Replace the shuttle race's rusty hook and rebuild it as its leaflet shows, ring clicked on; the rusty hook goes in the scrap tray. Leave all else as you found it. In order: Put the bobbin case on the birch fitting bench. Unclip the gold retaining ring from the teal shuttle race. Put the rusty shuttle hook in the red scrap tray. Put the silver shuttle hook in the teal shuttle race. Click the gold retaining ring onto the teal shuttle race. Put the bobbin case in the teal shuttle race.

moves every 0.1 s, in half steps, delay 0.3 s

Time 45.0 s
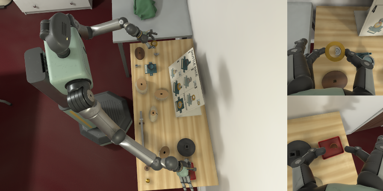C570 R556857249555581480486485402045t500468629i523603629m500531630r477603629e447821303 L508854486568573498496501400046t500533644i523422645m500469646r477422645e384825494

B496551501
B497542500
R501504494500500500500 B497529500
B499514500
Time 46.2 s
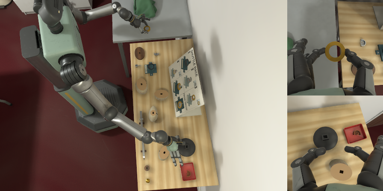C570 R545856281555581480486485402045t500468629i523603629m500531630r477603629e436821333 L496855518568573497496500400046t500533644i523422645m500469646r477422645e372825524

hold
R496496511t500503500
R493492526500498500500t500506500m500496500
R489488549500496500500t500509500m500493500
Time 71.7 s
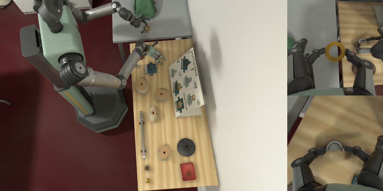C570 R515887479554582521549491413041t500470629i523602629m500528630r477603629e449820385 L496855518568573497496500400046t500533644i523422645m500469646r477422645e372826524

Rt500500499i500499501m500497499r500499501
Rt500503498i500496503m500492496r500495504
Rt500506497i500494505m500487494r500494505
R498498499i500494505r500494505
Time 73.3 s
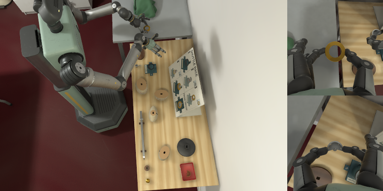C570 R515861479554582522549491413035t500472629i523580644m500525631r477579644e449820383 L496855518568573497496500400046t500533644i523422645m500469646r477422645e372826524

R499490497
R499492497
hold
hold
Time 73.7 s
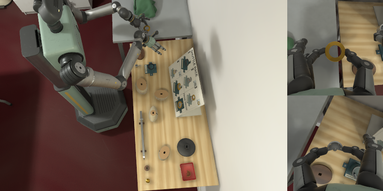C570 R515856479554582521549491413035t500472629i523578645m500525631r477578645e449819384 L496855518568573497496500400046t500533644i523422645m500469646r477422645e372825524

hold
B497502495
B488507482
B476514464
B467520450
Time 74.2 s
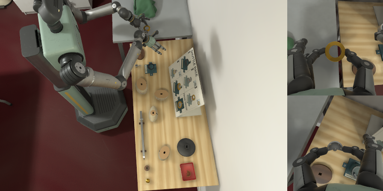C570 R515856479554582521549491413035t500472629i523578645m500525631r477578645e449819383 L496855518568573497496500400046t500533644i523422645m500469646r477422645e372825524

B462524442
B462524443
B468520452
R507504500 B478514465
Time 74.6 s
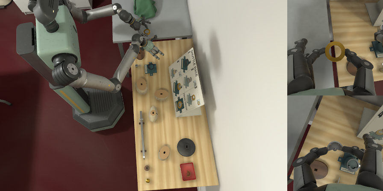C570 R508856464556582515538491408035t500472629i523578645m500525631r477578645e428820376 L494854505568573489484500401046t500533644i523422645m500469646r477422645e372825527

B491506484
hold
hold
hold
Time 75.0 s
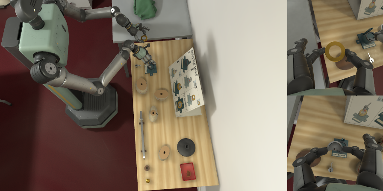C570 R498855451558581508526491404035t500472629i523578645m500525631r477578645e412819374 L490854493566573480472500404046t500533644i523422645m500469646r477422645e373825529

hold
R492494502498500499500
hold
hold
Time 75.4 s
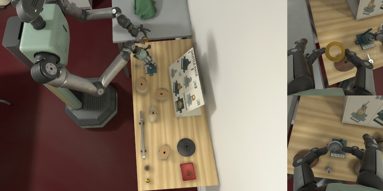C570 R500856450557582508526491404035t500472629i523578645m500525631r477578645e413819374 L491855493565573481472500404046t500533644i523422645m500469646r477422645e373825529

hold
hold
R500506493500502500500
R503516488500506500500
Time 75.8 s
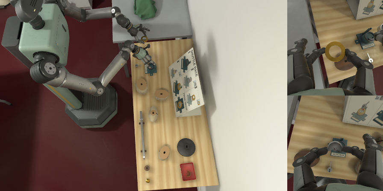C570 R499856450557582507526490404035t500472629i523578645m500525631r477578645e413819374 L491855493566573480472500404046t500533644i523422645m500469646r477422645e372825529

R508532479503510499500
R509544473503512499500
R507540474503512499500
R507528481503510499500
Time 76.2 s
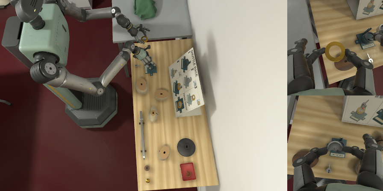C570 R500859449557582505523490403035t500472629i523578645m500525631r477578645e413819373 L490855493566573480472500404046t500533644i523422645m500469646r477422645e372825529

R503518488502506501500
R501510491
R499504495500502500500
R499502495
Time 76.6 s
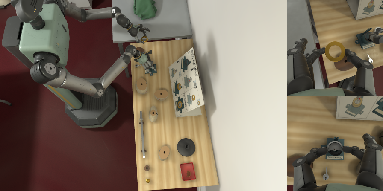C570 R502867444558582502515492401035t500472629i523578645m500525631r477578645e413819372 L491855493566573480472500404046t500533644i523422645m500469646r477422645e372825529

hold
hold
hold
hold
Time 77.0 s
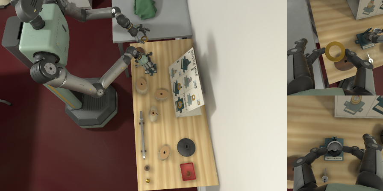C570 R502868443558582501514492401035t500472629i523578645m500525631r477578645e412819372 L491855493566573480472500404046t500533644i523422645m500469646r477422645e372825529

hold
R498500499
R498504499500502500500
R497506501
R497506501501502498500
R498506499501502498500
R499508497500502500500
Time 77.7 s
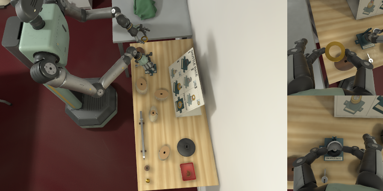C570 R502869443557582501513492401035t500472629i523578645m500525631r477578645e413819372 L491855493566573480472500404046t500533644i523422645m500469646r477422645e372825529

R498508499500504500500
R497508501
R497506501
R498506499
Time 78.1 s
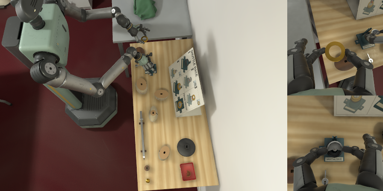C570 R503871443558582500511492401035t500472629i523578645m500525631r477578645e413819373 L491855493566573480472500404046t500533644i523422645m500469646r477422645e372825529

R498508499
R498508499
R498506499
R497504498
